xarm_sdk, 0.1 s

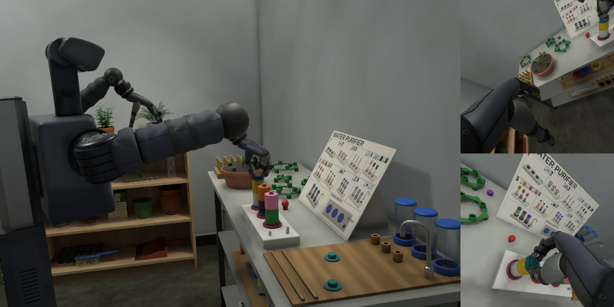R 621 -88 153, 0 0 -100, 79 -61 0, 17, tips 14 30 125, 23 62 125, 6 61 125, -10 41 59, -21 40 54. L 403 379 313, 0 0 -100, -98 18 0, 96, tips 15 12 123, 21 -106 124, 4 -106 125, -13 -107 122, -28 -104 102. Base. Camera -161 -1179 502, 51 83 -20, 84 -53 -5
right.set_servo_cartesian([621.0, -88.1, 152.5, 180.0, 0.0, 52.7])
right.set_gripper_position(147)
right.move_thumb(14.0, 29.7, 124.6)
right.move_index(23.0, 61.7, 125.2)
right.move_middle(6.1, 60.8, 125.2)
right.move_ring(-10.1, 41.4, 59.2)
right.move_little(-21.4, 40.2, 53.7)
left.set_servo_cartesian([403.2, 378.6, 313.3, -179.9, 0.2, -100.2])
left.set_gripper_position(850)
left.move_thumb(15.1, 12.0, 123.1)
left.move_index(21.1, -105.7, 124.2)
left.move_middle(4.0, -106.2, 125.3)
left.move_ring(-12.5, -106.9, 121.5)
left.move_little(-28.1, -104.4, 102.2)
base.move(0.0, 0.0, 0.0)

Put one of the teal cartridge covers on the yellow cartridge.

right.set_servo_cartesian([621.2, -88.1, 151.6, 180.0, 0.1, 52.7])
right.set_gripper_position(121)
right.move_thumb(14.0, 30.7, 124.5)
right.move_index(23.3, 61.0, 125.1)
right.move_middle(6.1, 59.9, 125.2)
right.move_ring(-10.2, 41.2, 59.9)
right.move_little(-20.9, 40.2, 54.1)
left.set_servo_cartesian([403.6, 378.4, 313.1, -179.9, 0.2, -100.2])
